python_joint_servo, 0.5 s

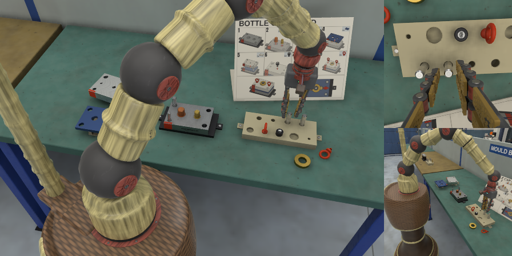R joints 14 34 21 79 0 46 -38, 672 -162 942, -1 1 -100, -40 91 1, 28. Torso joints 273. Base. Camera -203 -402 1807, 53 40 -75, 59 -81 -2
arm.servo_j([0.250, 0.596, 0.372, 1.374, 0.006, 0.808, -0.669])
arm.gripper.move(0.028)
torso.move(0.273)
base.move(0.000, 0.000, 0.000)

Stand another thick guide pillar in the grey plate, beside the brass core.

arm.servo_j([0.249, 0.619, 0.390, 1.371, 0.007, 0.762, -0.670])
